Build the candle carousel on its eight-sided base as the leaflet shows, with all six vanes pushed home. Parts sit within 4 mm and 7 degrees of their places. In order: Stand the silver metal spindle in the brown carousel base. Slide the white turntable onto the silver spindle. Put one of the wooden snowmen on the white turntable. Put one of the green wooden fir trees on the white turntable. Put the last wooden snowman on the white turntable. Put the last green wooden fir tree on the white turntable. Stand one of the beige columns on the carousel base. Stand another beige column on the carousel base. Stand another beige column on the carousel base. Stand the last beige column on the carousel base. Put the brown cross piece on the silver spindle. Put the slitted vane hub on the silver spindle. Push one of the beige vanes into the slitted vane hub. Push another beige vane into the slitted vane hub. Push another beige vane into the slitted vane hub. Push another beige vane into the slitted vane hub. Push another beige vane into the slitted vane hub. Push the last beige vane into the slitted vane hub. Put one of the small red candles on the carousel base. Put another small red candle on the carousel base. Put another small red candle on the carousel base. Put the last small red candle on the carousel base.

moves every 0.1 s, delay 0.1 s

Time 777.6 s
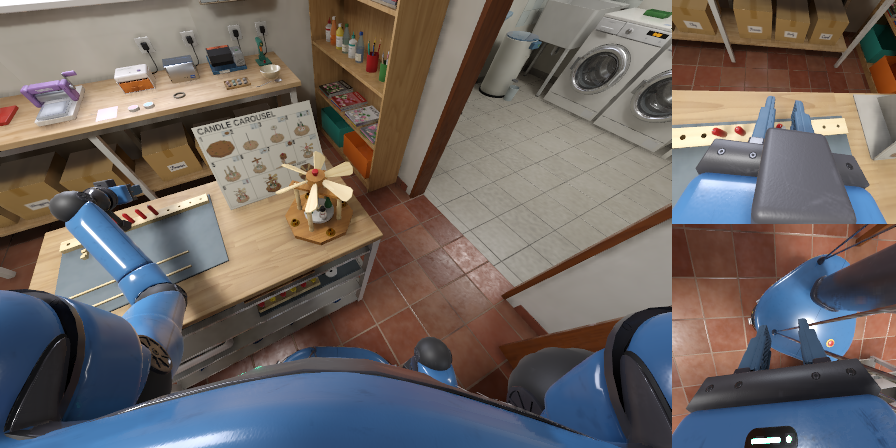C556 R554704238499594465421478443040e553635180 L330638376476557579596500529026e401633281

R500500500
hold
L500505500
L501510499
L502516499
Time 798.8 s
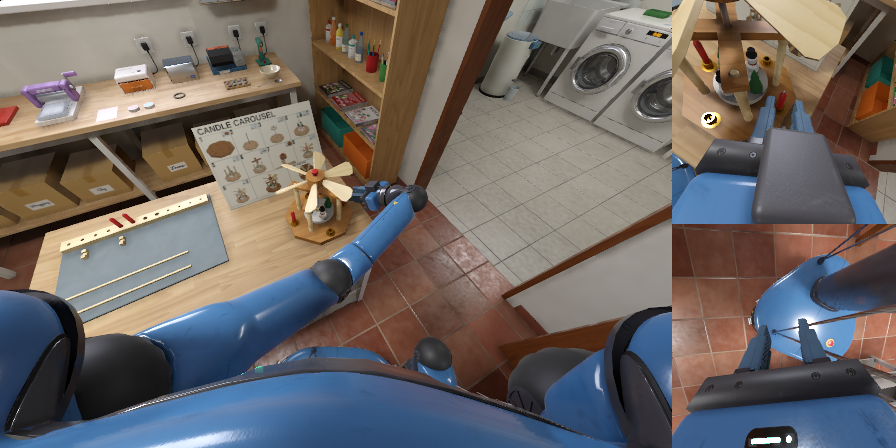C556 R554704238498594465421478443040e552635180 L514641379433550554562498578026e498621291

L496449497500500500500
L482453501
L470459503
L460467503
L454474503
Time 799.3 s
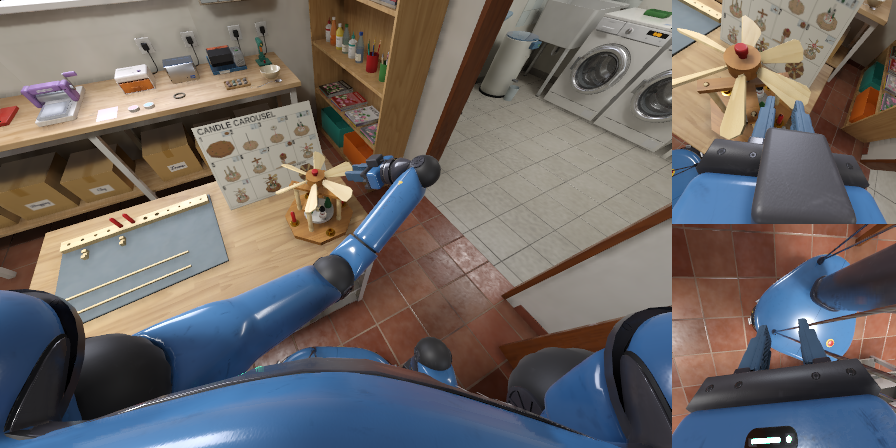C556 R554704238498594465421478443040e552635180 L506616378433550555562498578026e495621294

L450480501
L448485500
L448488499
L448490499
L447492498500499500500
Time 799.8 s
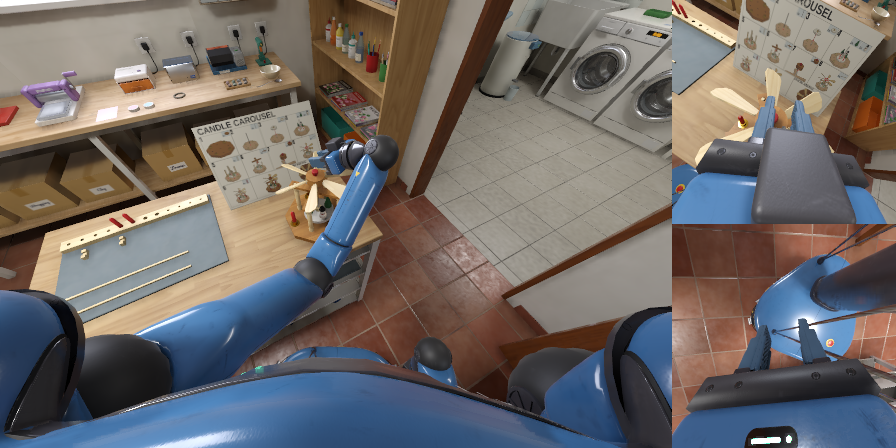C556 R554704238498594465421478444040e552635180 L478607378433550555562498578026e482629295

L447494498
L447495497
L447496496500499500500
L447497496
L447497496
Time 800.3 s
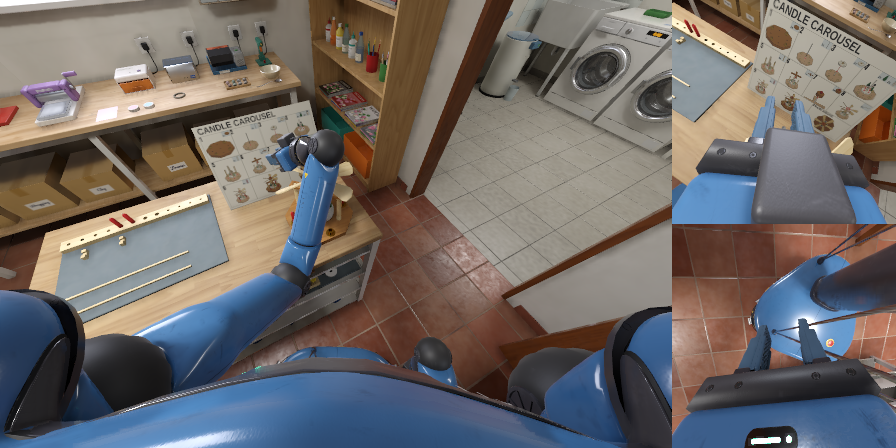C556 R554704238498594465421478444040e552635180 L449604376433551554561498579026e467635296

L447499496500499500500
L447499496
L447500496499499500500
L447501495
L447501495500499499500
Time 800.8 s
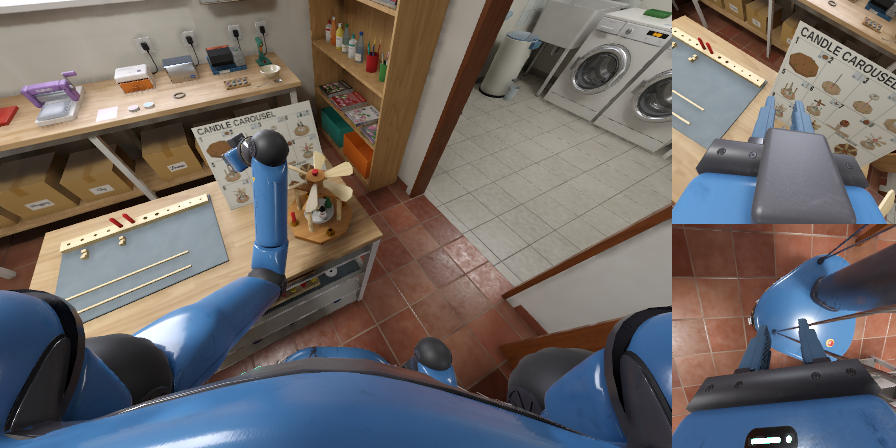C556 R554704238498594465421478444040e552635180 L419604374432551553560498580026e452638295

L448502496499499499500
L448504495
L447504495499499499500
L447505495
L448506495499499499500
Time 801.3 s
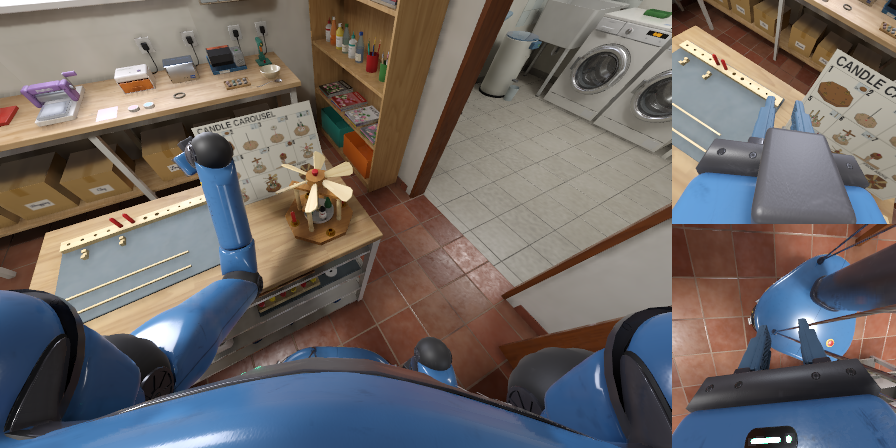C556 R554704238498594465421478444040e552635180 L390606371432554551559498581026e436638294

L448507494
L448508495499499499500
L449510495498499499500
L449511494498499499500
L449512494499499499500
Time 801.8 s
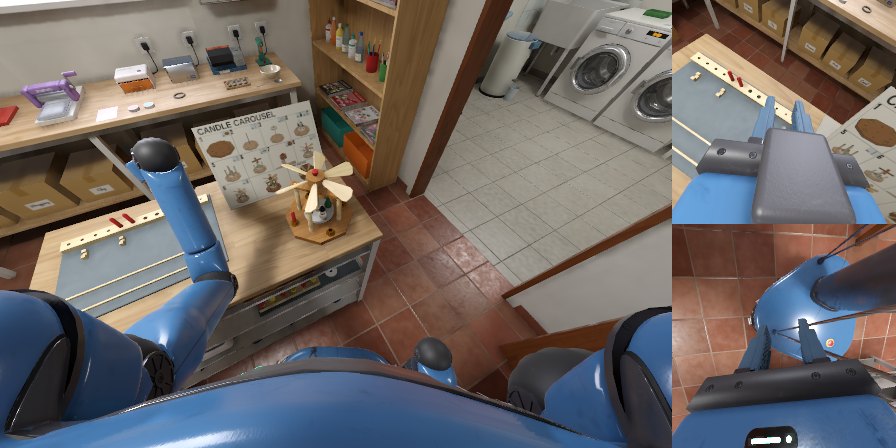C556 R554704238498594465421478443040e552635180 L361611368433556548558500582026e422637291

L450515495499499499500
L451519495498499498500
L453522495498499498500
L455526496499498499500
L458531496499498499500
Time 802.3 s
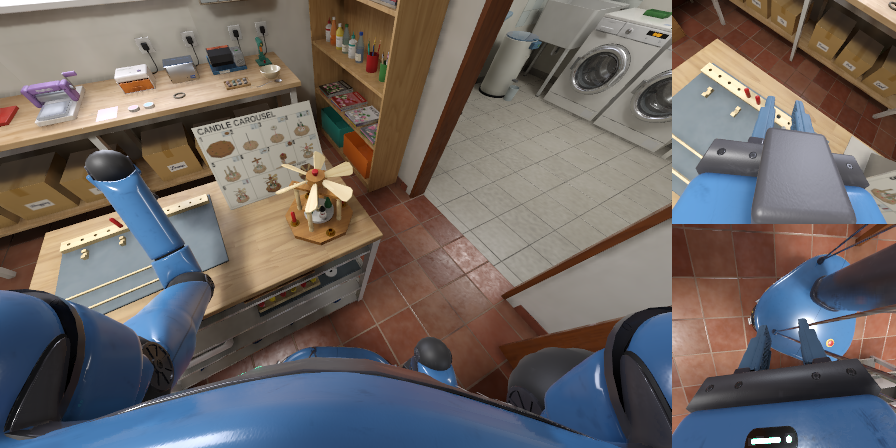C556 R554704238498594465421478443040e553635180 L334621365434560545556500583026e410634288

L463536496499498498500
L468540497499498498500
L474543498499498499500
L481544498499498499500
L489537499499499499500
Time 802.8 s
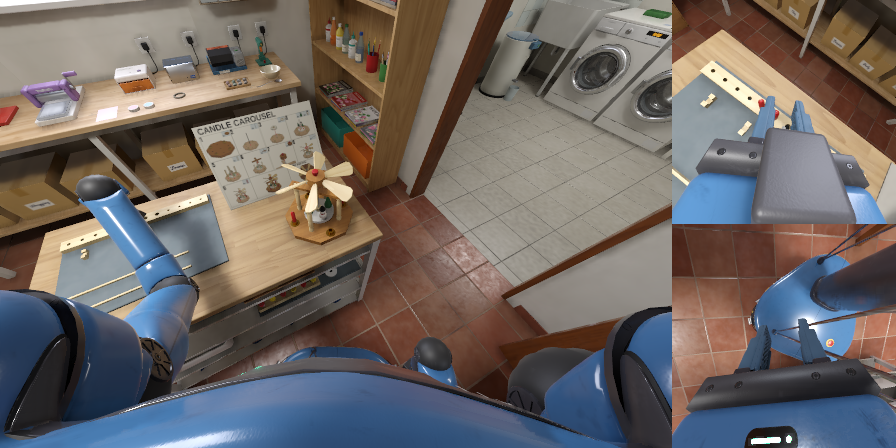C556 R554704238498594465421478443040e553635180 L315643363434563541552500585026e405634285

L495526500499499499500
L499511501
L501499501
L501495500
L500497500
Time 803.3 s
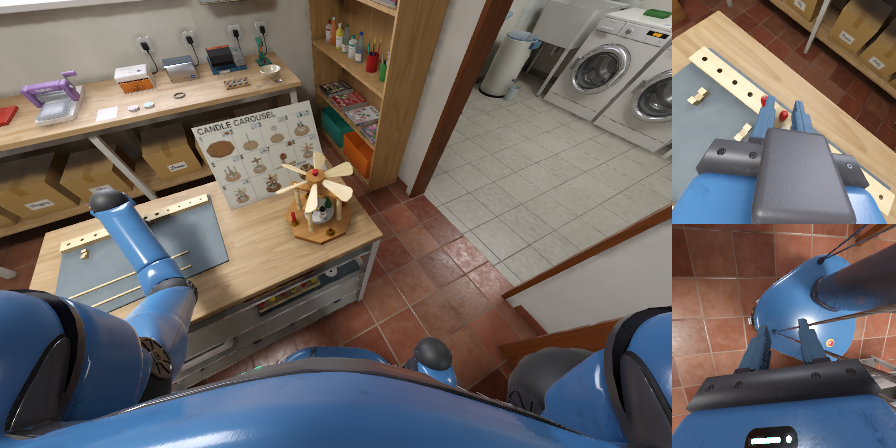C556 R554704238498594465421478443040e553635180 L313651363434564539551500586026e405634284

hold
hold
hold
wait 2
L500504502
L500509503501500500500
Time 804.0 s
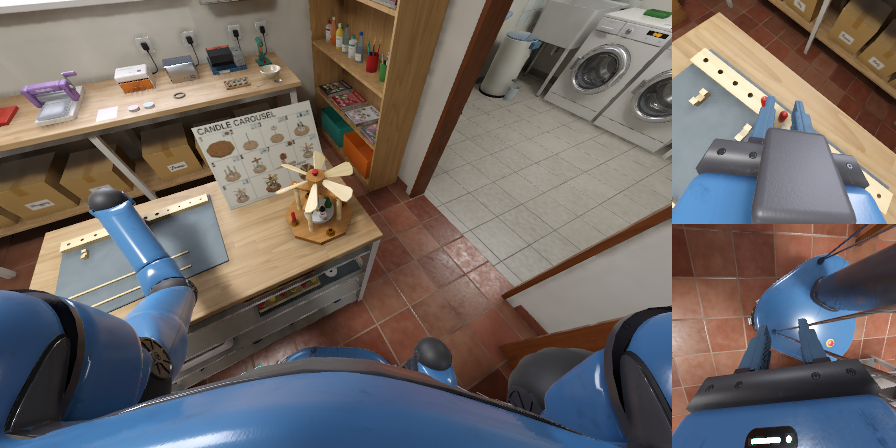C556 R554704238498594465421478443040e553635180 L313651363434564539551500586026e405633285

L500513502
L500516501
L500513501
L501510500
L501506500
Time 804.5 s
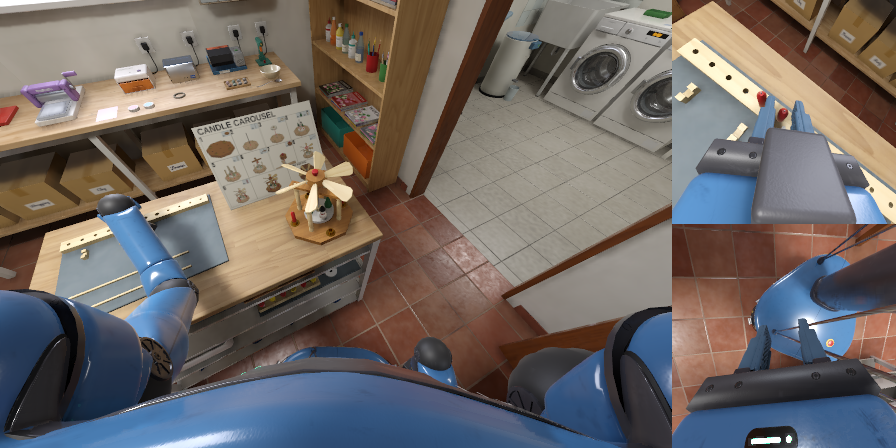C556 R554704238498594465421478443040e553635180 L313658364434564540551500586026e406634284

hold
hold
L500499500500500500474
hold
hold
hold
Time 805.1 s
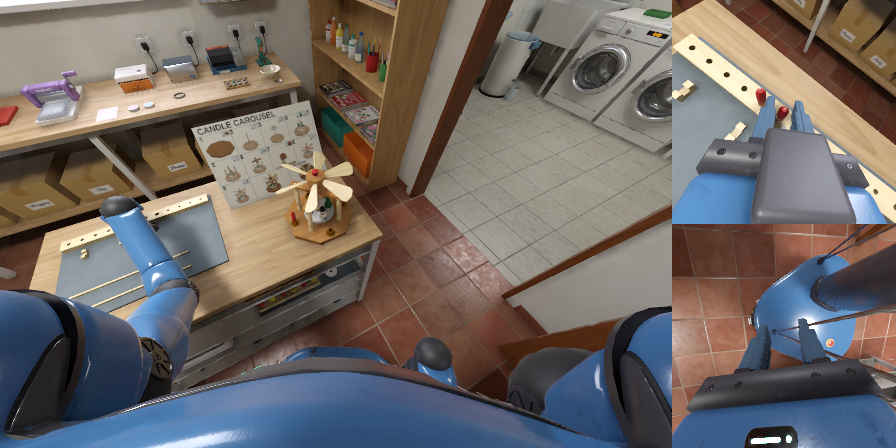C556 R554704238498594465421478443040e553635180 L313659364434564540551500586013e406634284

hold
hold
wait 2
L500486500
L501473499
L507474497
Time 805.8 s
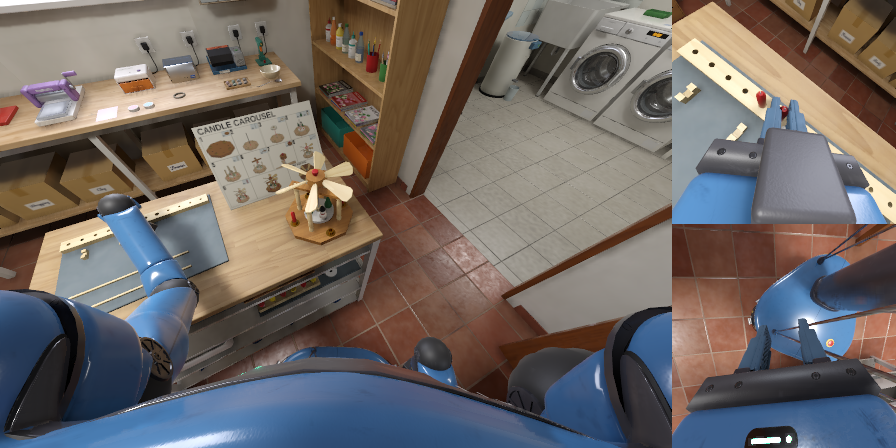C556 R554704238499594465421478443040e553635180 L313653364434564540551500586012e406634284

L514484494501499501500
L527494490502499503500
L538502486502500503500
L544505483502500504500
L547504481502500505500
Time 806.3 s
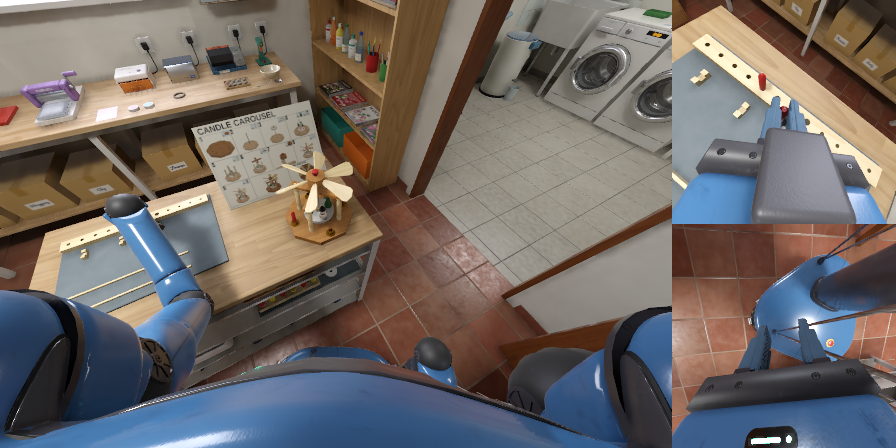C556 R554704238499594465421478443040e553635180 L330650358431560541551499586012e417644276

L548503479503500505500
L547501479503500505500
L547499479503500505500
L547497479503500505500
L548494479502501506500
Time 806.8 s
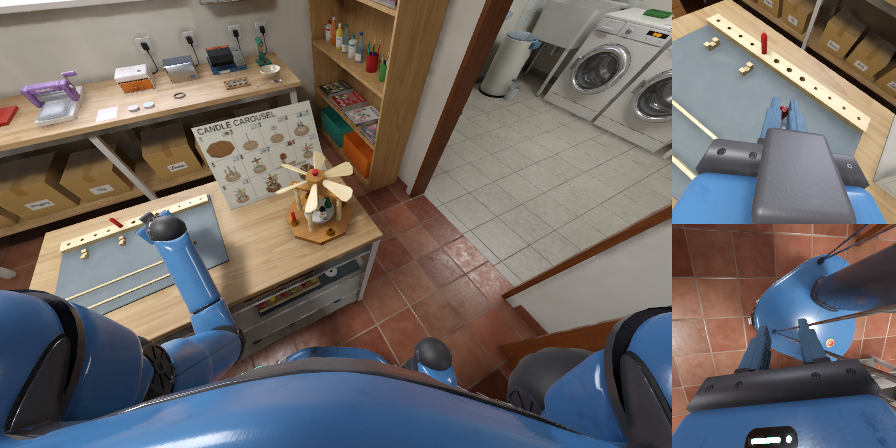C556 R554704238499594465421478443040e553635180 L356650347426551544551499586012e436654258

L547492479502502506500
L547492480502503506500
L548491481502503506500
L549490483501503506500
L549491485501504505500
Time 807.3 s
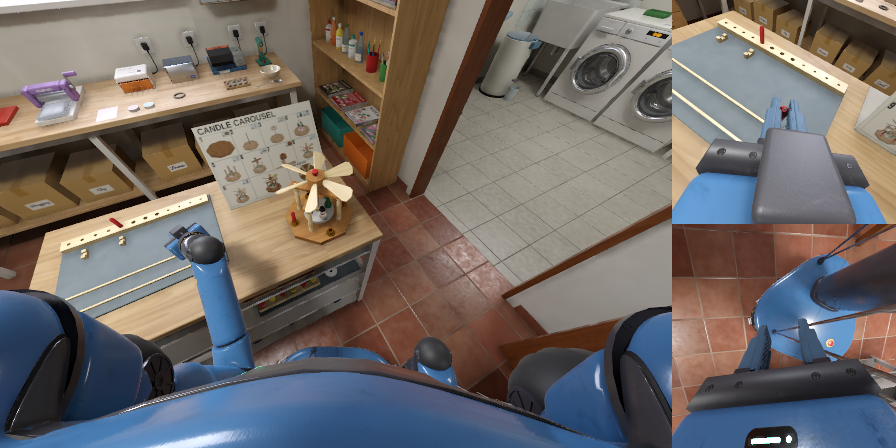C556 R554704238499594465421478443040e553635180 L382645336423541549555503583012e447656238

L550491488501505505500
L551492490500506505500
L552493493499506505500
L553493495498507504500
L553495499498508504500
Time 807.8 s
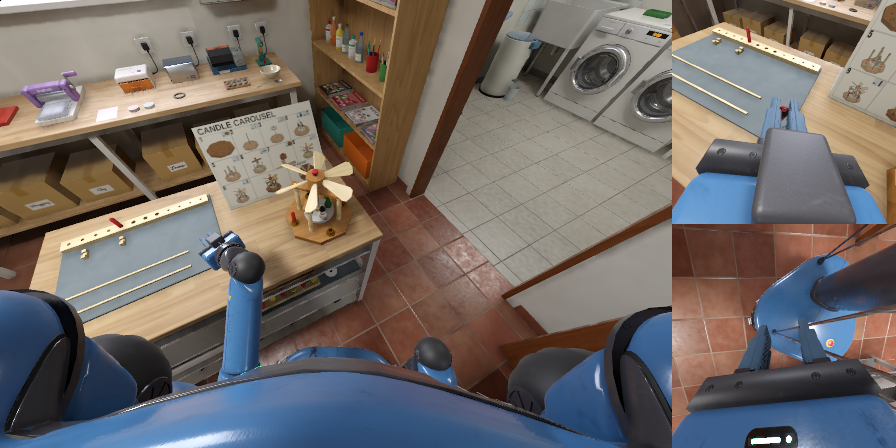C556 R554704238499594465421478443040e553635180 L411641331426534557563509577012e444655226

L553497502498508503500
L554499505497508502500
L555500507496509501500
L555501510495509500500
L554503513495509499500
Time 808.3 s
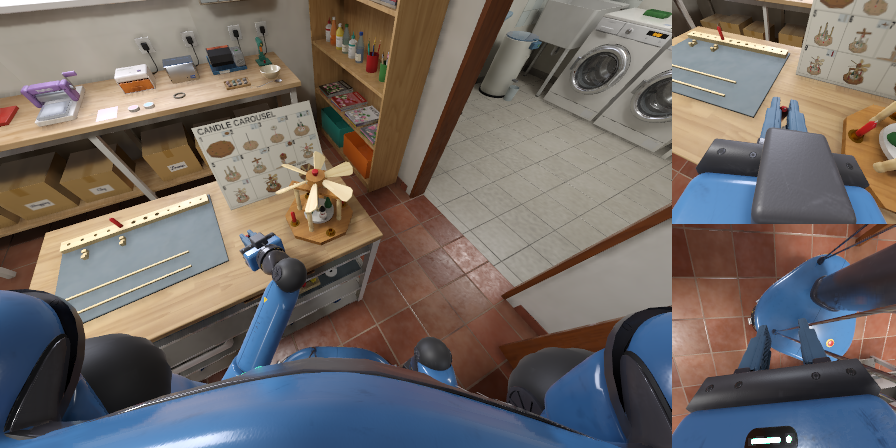C556 R554704238499594465421478443040e553635180 L440640333434536566574515565012e442656234

L554504516494510498500
L554506518494510497500
L553508519494509495500
L552509521494508493500
L551509523494506491500
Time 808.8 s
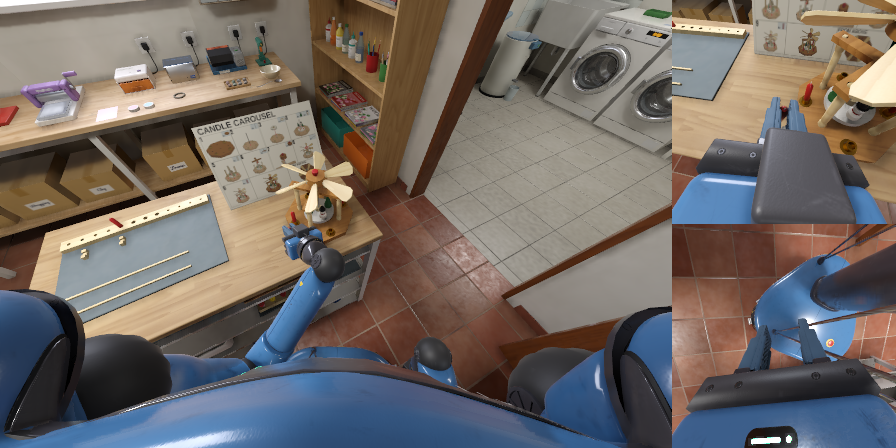C556 R554704238499594465421478443040e553635180 L469643343448547571585516551012e453656249

L549510523494505490500
L546511523494503488500
L542510522495501488500
L530507517497500490500
L518505510499500493500
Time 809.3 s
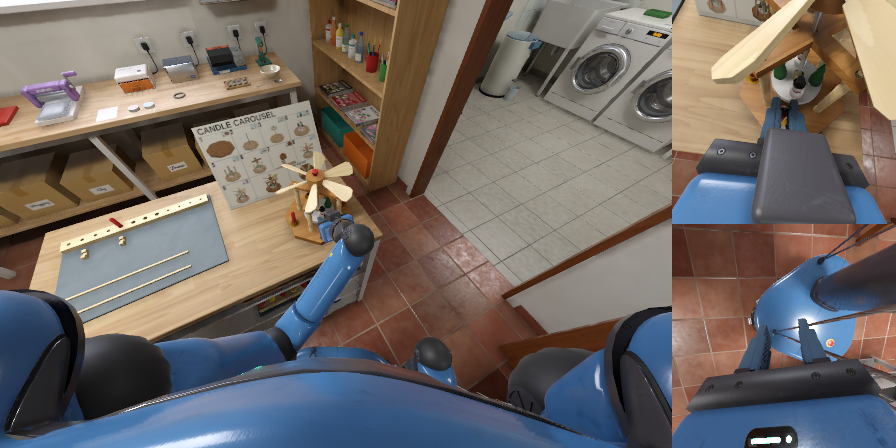C556 R554704238498594465421478443040e552635180 L491649355461562568588503547012e467651263

L509503505500500496500
L504501502
L502500501
hold
hold
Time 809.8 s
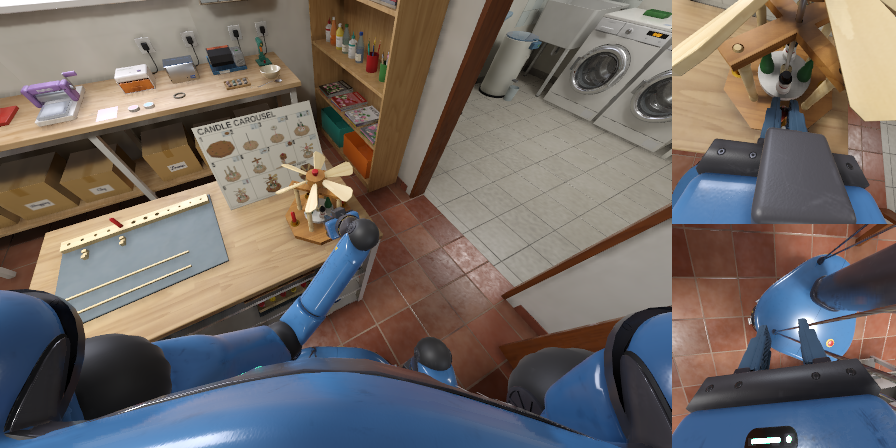C556 R554704238498594465421478443040e553635180 L494649356464564568588500547012e468650264

hold
hold
L499503500499500500500
L499506500
L499506499
L500504499
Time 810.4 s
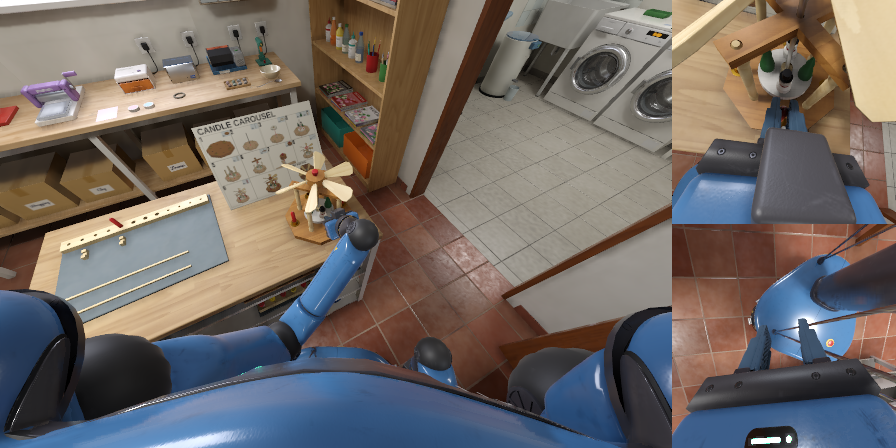C556 R554704238498594465421478443040e552635180 L494651356464564568588500547012e467651264

L500504500
L500506500
L500508500
L501509500
L500507500
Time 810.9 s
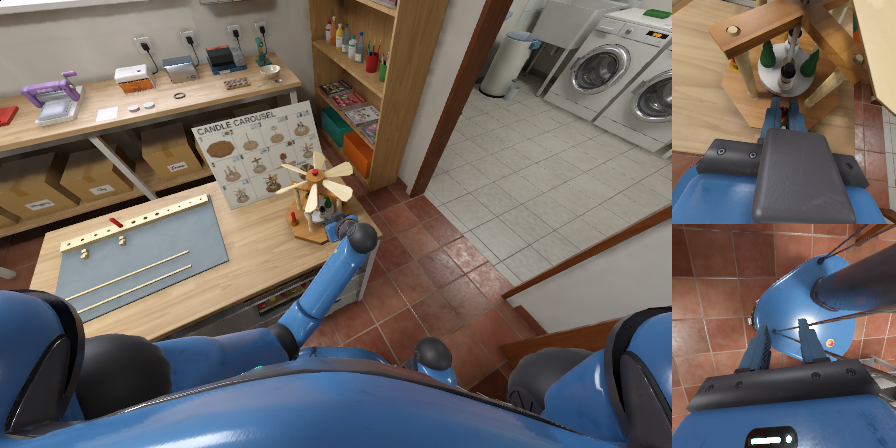C556 R554704238498594465421478443040e553635180 L494655356464564567588500547012e466651263

L500503500500501499500
L500501500
hold
hold
L500500500500500500514
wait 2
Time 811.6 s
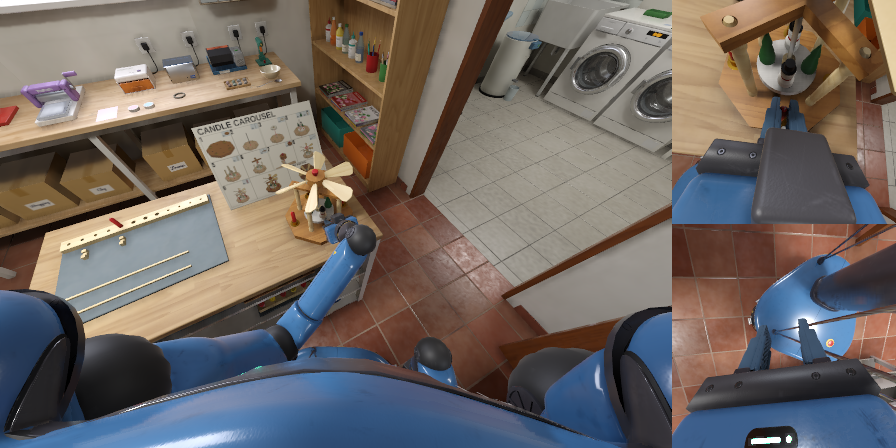C556 R554704238498594465421478443040e553635180 L494656356465564568589500547012e466652262

hold
hold
hold
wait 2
L504493493
L506486486500501500500
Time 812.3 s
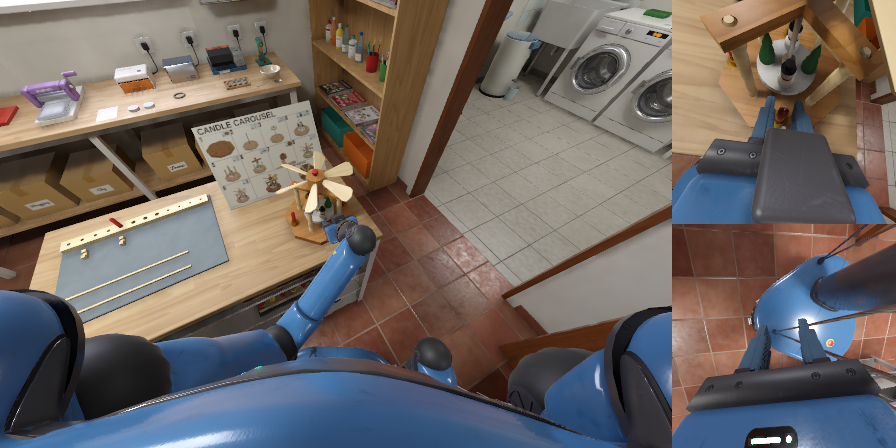C556 R554704238498594465421478443040e553635180 L494655355465564568589500547026e466651262

L502485485500506498500
L492488487500513496500
L476489489500516493500
L461489489500514492500
L453490490500507494500
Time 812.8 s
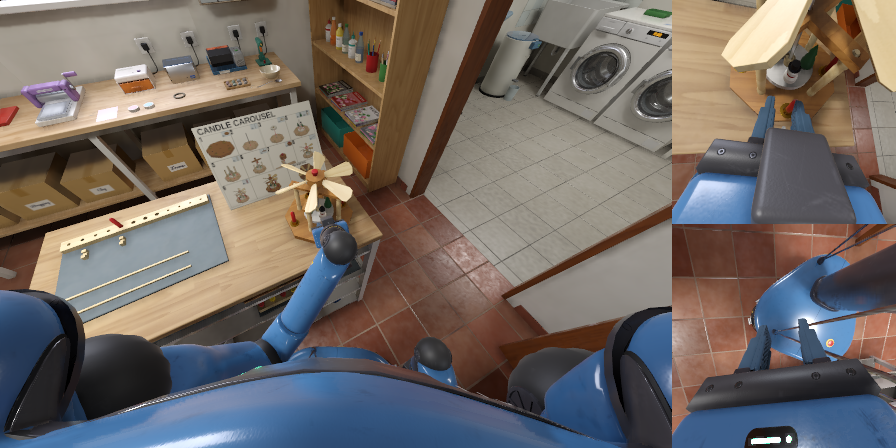C556 R554704238498594465421478444040e552635180 L486648348486567573596491527026e455655252

L450492493500500496500
L449493495500493497500
L447493496500488498500
L445494497500484500500
L444494498500482501500
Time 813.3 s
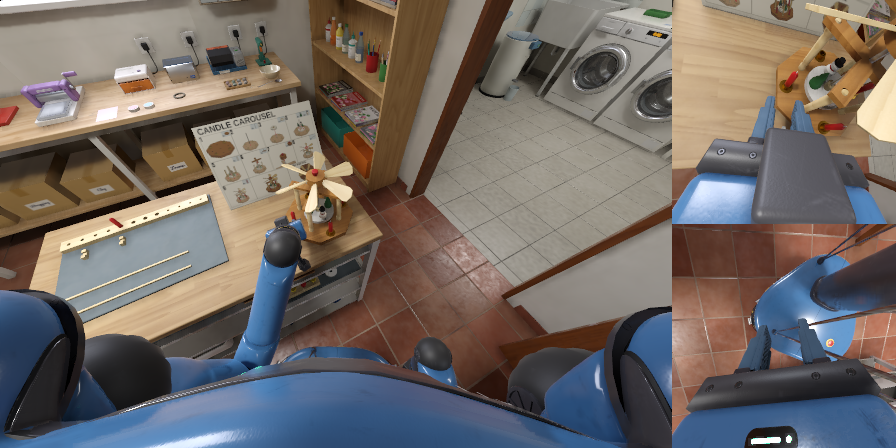C556 R554704238498594465421478443040e552635180 L457644344480567571591486539026e448656245

L444494500500480502500
L443493501500479503500
L444492502500479504500
L444492503501480505500
L445493505501482505500
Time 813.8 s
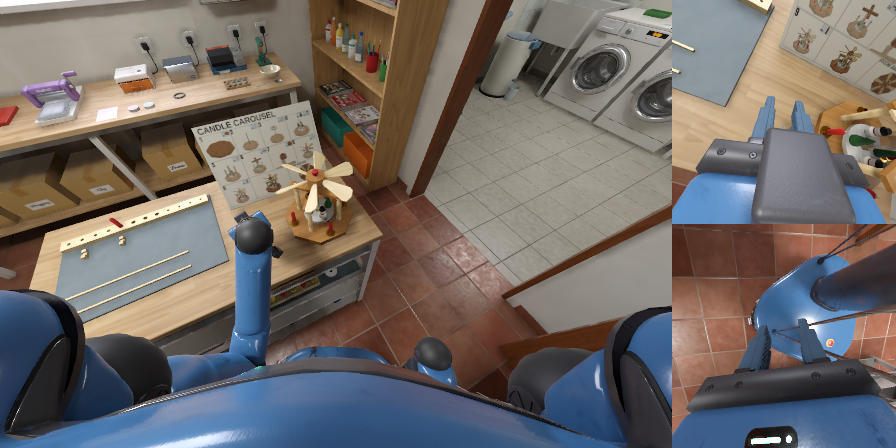C556 R554704238498594465421478443040e552635180 L426640344453565559571489569026e448656251

L445494506501484505500
L445494507501485506500
L445496507501487506500
L446498508501489506500
L447500508501491506500
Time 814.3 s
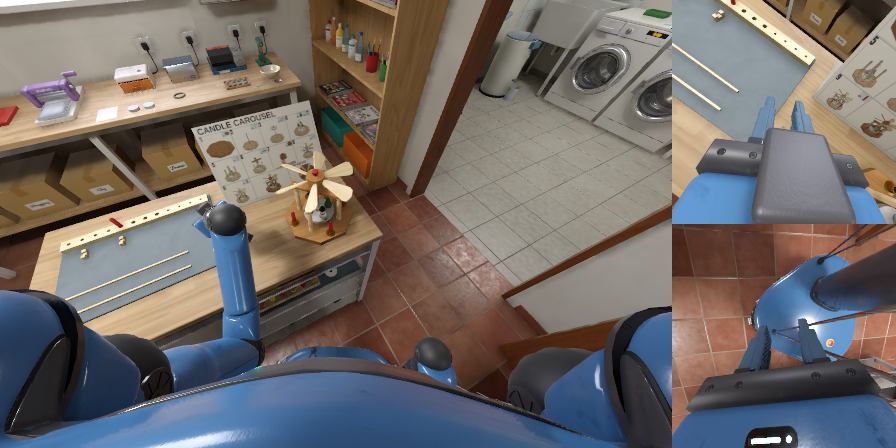C556 R554704238498594465421478443040e552635180 L396638348433559546553494585026e444654260

L447501508501494506500
L447502508501495506500
L447503508501497505500
L447505509501498505500
L447506509501499505500
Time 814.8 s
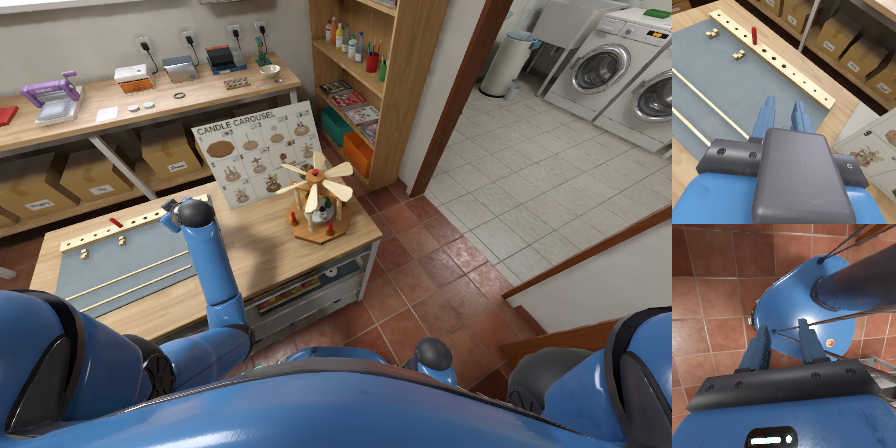C556 R554704238498594465421478443040e552635180 L366640352425551541546497589026e436652265

L448506508501501505500
L449506508501502504500
L449508508501502504500
L448508508501502503500
L448509508501502503500
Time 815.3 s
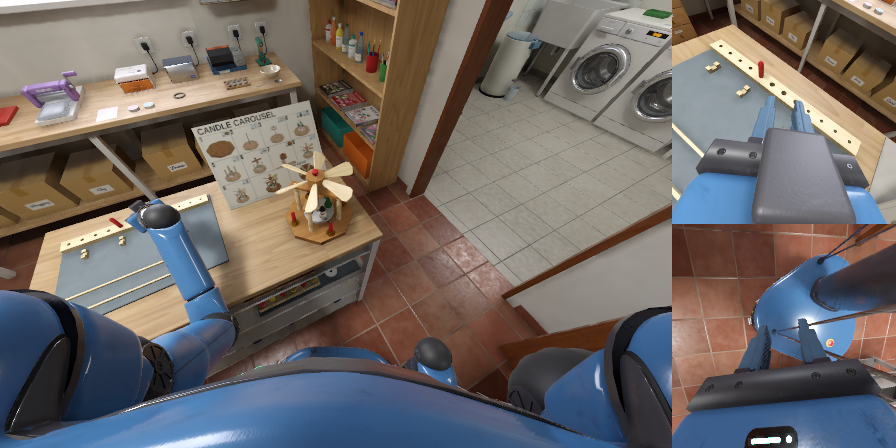C556 R554704238498594465421478443040e552635180 L338644355422545544549499587026e426649270

L449510508
L450510508500502502500
L453509507
L457509506
L468507505500501500500
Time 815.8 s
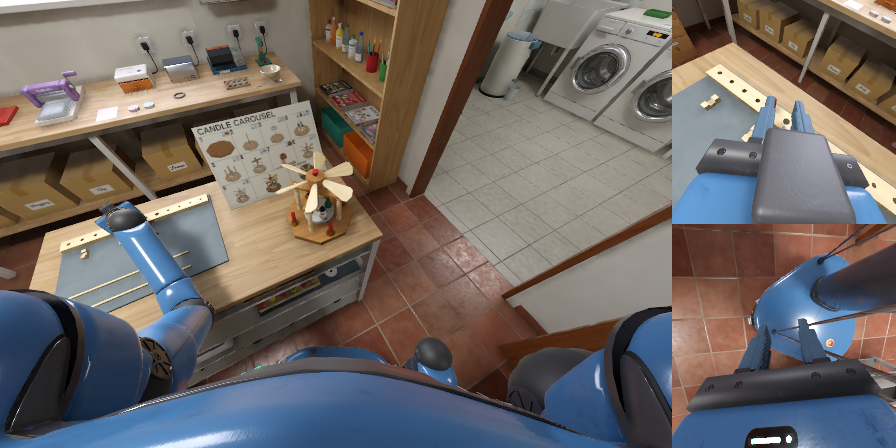C556 R554704238498594465421478443040e553635180 L311649359422543546551500586026e412641276

L481504503
L491502502
L497500502
hold
L500500501
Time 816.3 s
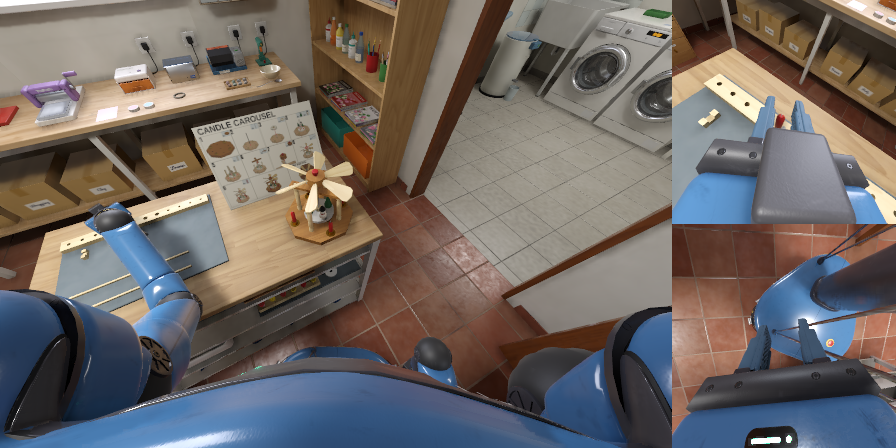C556 R554704238498594465421478443040e552635180 L305650359423543546551500586026e408639278

hold
hold
L500499500
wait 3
L500508500501500501500
L500516500
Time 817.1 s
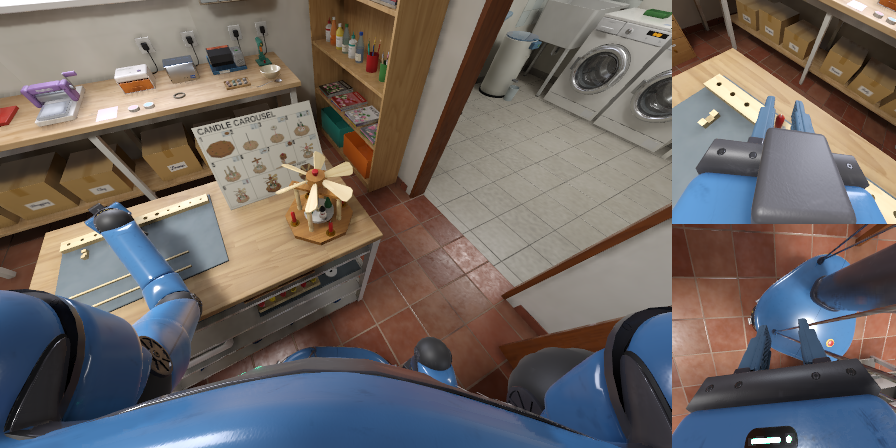C556 R554704238498594465421478443040e553635180 L305653359422542547551500586026e408639278

L500520500
L500517500
L500511500
hold
hold
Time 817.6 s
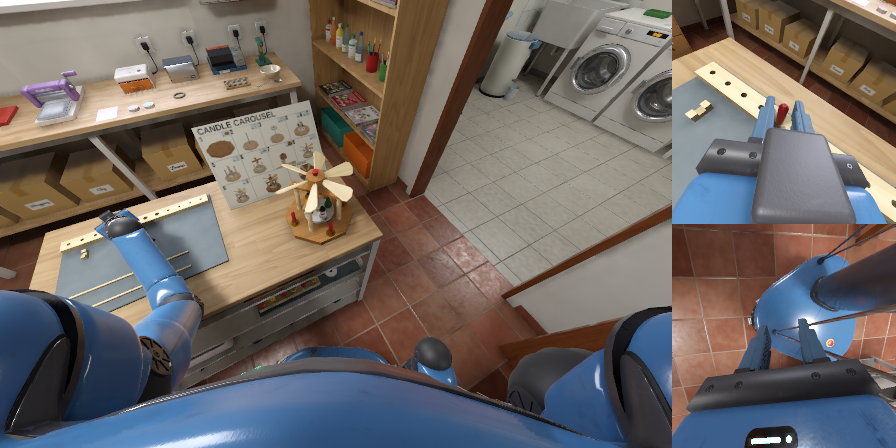C556 R554704238498594465421478443040e553635180 L305659360422542547551500586026e409640277

L500499500500500500474
hold
hold
hold
hold
hold
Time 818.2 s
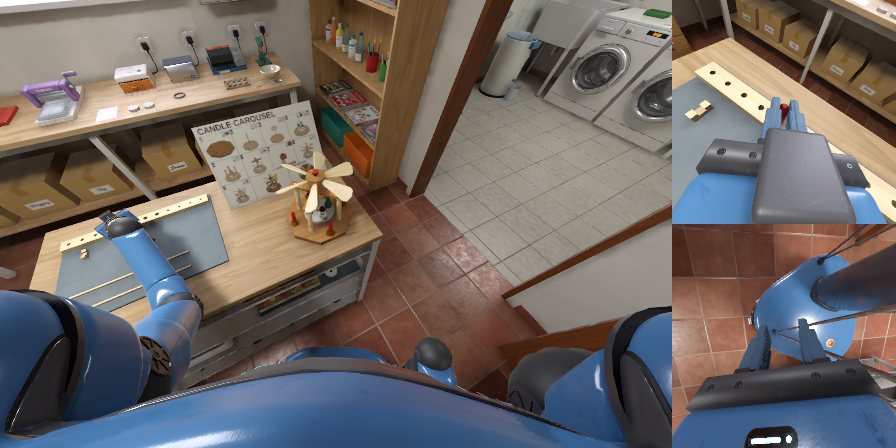C556 R554704238498594465421478443040e553635180 L305659360422542547551500586012e409640277

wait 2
L500486499
L502473500
L511473503500503499500
L522481506500507497500
L535489510499511496500
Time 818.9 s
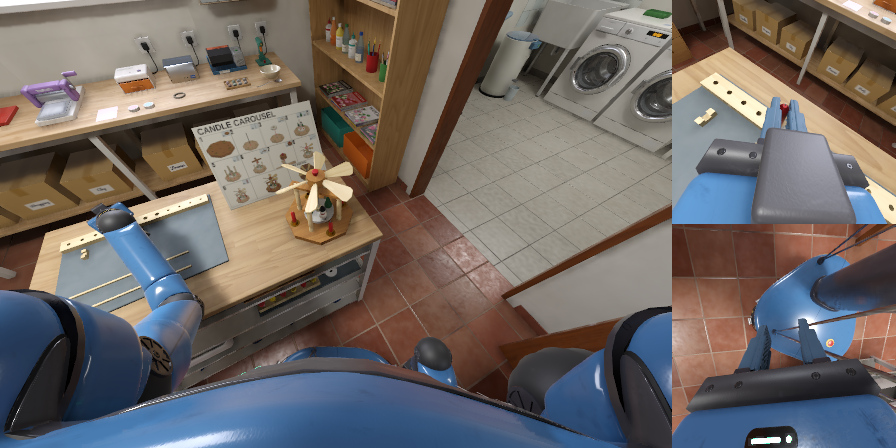C556 R554704238499594465421478443040e553635180 L310649361425543551556499583012e410640277

L547493514499515496500
L553496515500517495500
L555498516500518495500
L556500516500519495500
L557501516500521495500
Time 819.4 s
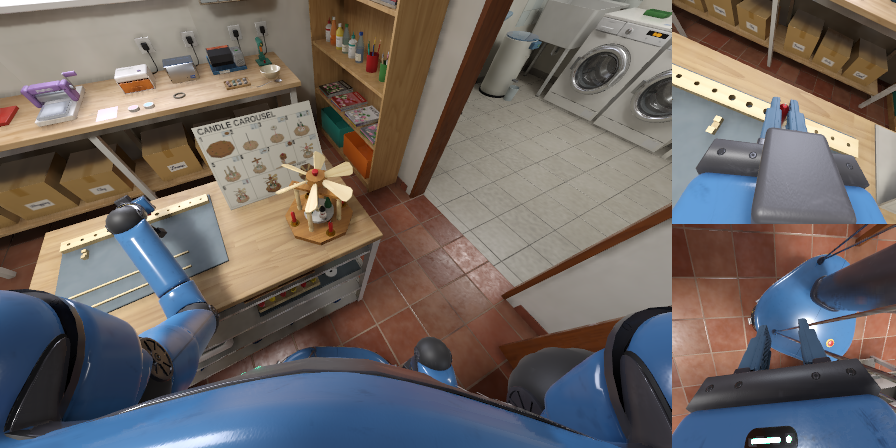C556 R554704238499594465421478443040e553635180 L338647369448549570578494562012e418646272

L557501516500522495500
L557501515501522495500
L558501515501523495500
L558500515502524495500
L558498515502525495500
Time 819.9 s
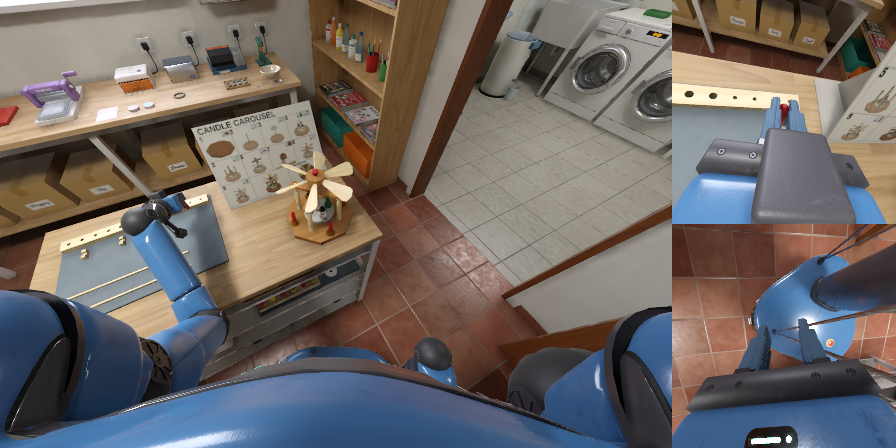C556 R554704238499594465421478443040e553635180 L370647378486551585596486524012e423648270

L558498514502525495500
L558498514503525496500
L558497514504526496500
L558496513504526496500
L558496513504526497500
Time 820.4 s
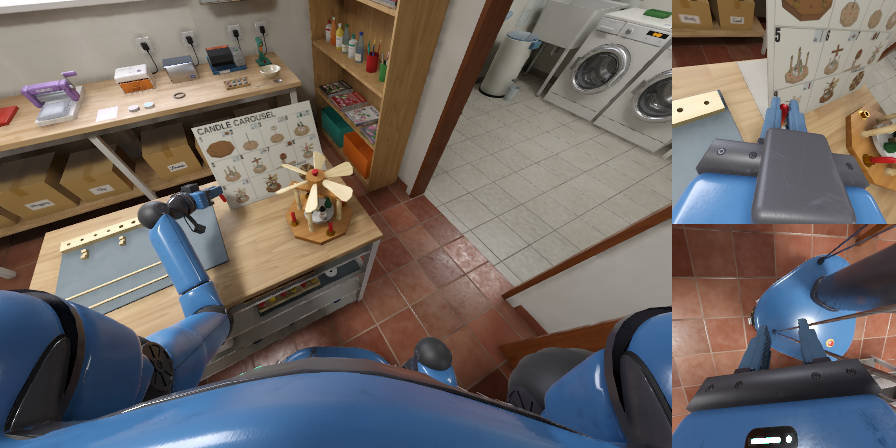C556 R554704238498594465421478443040e553635180 L402645385531546584595479477012e425647274

L558497512504526498500
L557498511504526498500
L557499510504526499500
L556500510505526500500
L555502509505526501500
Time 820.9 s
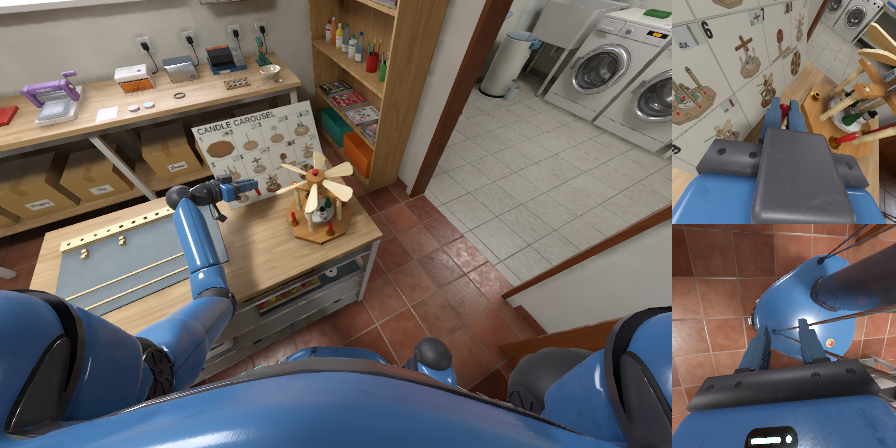C556 R554704238499594465421478443040e553635180 L433644391568538562572481433012e426642285

L555504509506526502500
L555505508506525503500
L553507507506524504500
L550508506506523505500
L545509505505520505500
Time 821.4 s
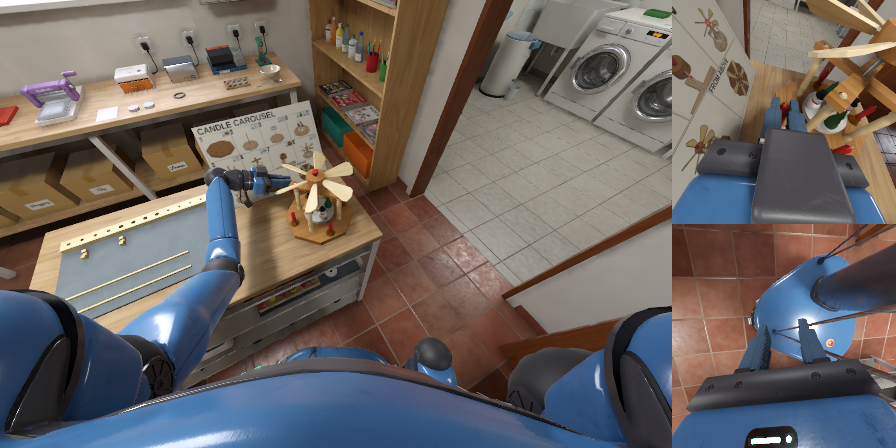C556 R554704238499594465421478443040e553635180 L463648396588538528533494406012e431631302

L532507504504514505500
L519505502503509504500
L510502501
L504500501501502501500
L501500500
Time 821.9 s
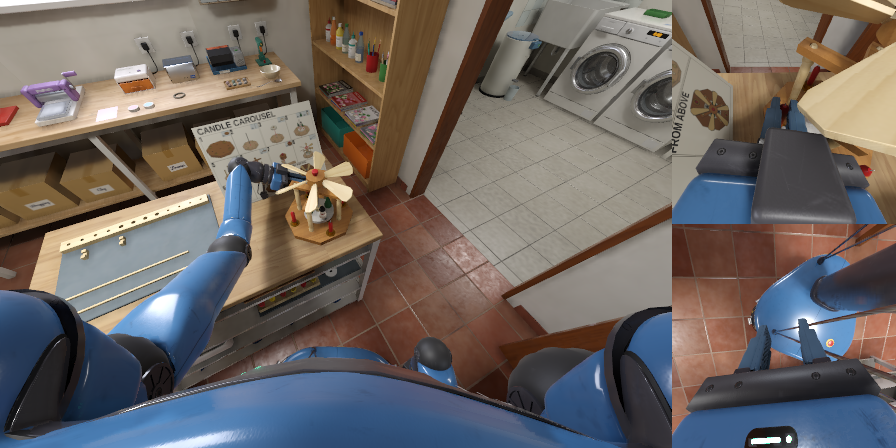C556 R554704238499594465421478443040e553635180 L474650397589542516517500401012e435624309

hold
hold
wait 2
L500502500499500500500
L500505500
L500505500
